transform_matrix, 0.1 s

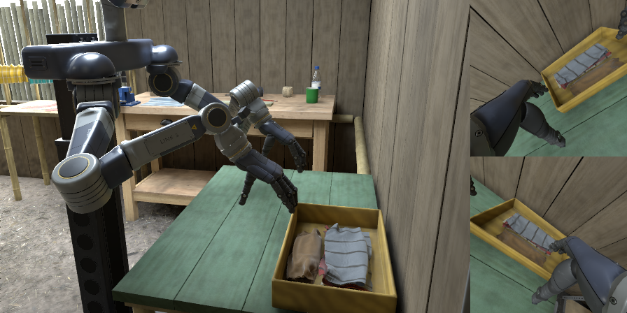R 524 -241 185, 0 7 -100, 100 4 0, 96, tips 15 -12 123, 21 104 125, 4 106 125, -12 107 121, -28 104 103. L 519 8 188, 0 -7 -100, -100 5 -1, 96, tips 15 12 123, 21 -106 124, 4 -106 125, -12 -106 121, -28 -105 102. Base. Camera 681 -1103 580, -25 92 -30, 97 25 -2
right matrix: -0.041 0.999 -0.001 0.524 0.997 0.041 0.072 -0.241 0.072 0.002 -0.997 0.185; gripper: 0.096; thumb: 0.015 -0.012 0.123; index: 0.021 0.104 0.125; middle: 0.004 0.106 0.125; ring: -0.012 0.107 0.121; little: -0.028 0.104 0.103
left matrix: -0.051 -0.999 0.002 0.519 -0.996 0.051 -0.066 0.008 0.066 -0.006 -0.998 0.188; gripper: 0.096; thumb: 0.015 0.012 0.123; index: 0.021 -0.106 0.124; middle: 0.004 -0.106 0.125; ring: -0.012 -0.106 0.121; little: -0.028 -0.105 0.102
base: 0.000 0.000 0.000

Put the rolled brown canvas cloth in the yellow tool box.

right matrix: -0.033 0.999 0.000 0.504 0.997 0.033 0.064 -0.231 0.064 0.002 -0.998 0.190; index: 0.021 0.106 0.124; ring: -0.012 0.107 0.122; little: -0.028 0.104 0.102
left matrix: -0.043 -0.999 -0.003 0.501 -0.998 0.043 -0.055 0.033 0.055 0.000 -0.998 0.192
